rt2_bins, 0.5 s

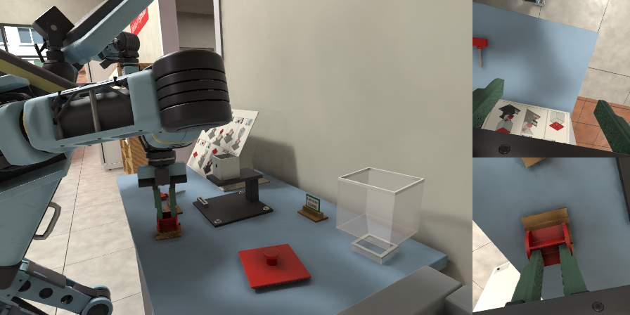R 321 -196 54, -4 -14 -99, 97 -24 -1, 21. L 333 275 315, 0 0 -100, 0 100 0, 110. Base. Camera 207 -829 338, 43 87 -24, 89 -45 -4

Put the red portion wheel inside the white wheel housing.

0 130 128 148 127 128 129 199 128 128 128 128 128 128 0 128 128 128
